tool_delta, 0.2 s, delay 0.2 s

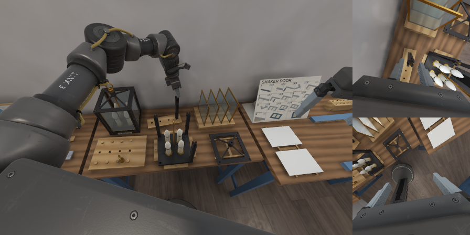R 392 267 214, 0 100 0, 97 0 -25, 110. L 8 509 580, 20 98 5, 22 0 -98, 38. Base. Head 14 52. Camera 774, 0 79 62, 100 0 0

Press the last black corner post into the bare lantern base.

R499501500 L493501527500500500500 B500500500
